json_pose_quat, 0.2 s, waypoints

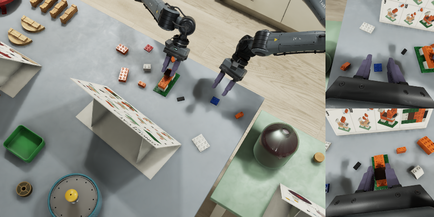R 460 -34 78, 68 2 -73, 3 -100 0, 31. L 434 198 107, 70 -13 -71, -18 -98 0, 42. Camera 1224 421 1484, -38 -24 -89, -54 84 0
{"right": {"position": [0.460, -0.034, 0.078], "rotation": [0.006, -0.931, -0.012, -0.365], "gripper": 0.031}, "left": {"position": [0.434, 0.198, 0.107], "rotation": [0.036, 0.920, -0.080, 0.381], "gripper": 0.042}}

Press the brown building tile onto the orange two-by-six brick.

{"right": {"position": [0.460, -0.033, 0.073], "gripper": 0.020}}
